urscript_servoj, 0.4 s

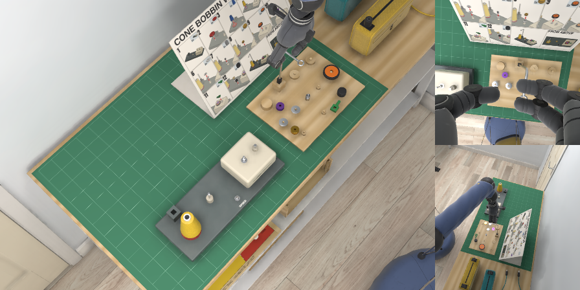R joints 122 50 -119 111 -76 9 -98, 752 -349 1103, 15 -2 -99, -40 -92 -4, 22, tips 0 -23 159, 15 22 160, -15 21 160. Torso joints 724. Base. Camera 603 506 2366, 18 -39 -90, -95 -30 -6
servoj([2.1304, 0.8806, -2.0712, 1.9362, -1.3322, 0.1603, -1.7187])
rq_move(219)
set_thumb([0.000, -0.023, 0.159])
set_index([0.015, 0.022, 0.160])
set_middle([-0.015, 0.021, 0.160])
set_torso([0.724])
set_base([0.000, 0.000, 0.0000])

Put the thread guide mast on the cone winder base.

servoj([2.1418, 0.8706, -2.1654, 1.8281, -1.3425, 0.2997, -1.8011])
set_thumb([0.000, -0.023, 0.158])
set_torso([0.723])
set_base([0.000, 0.000, 0.0001])
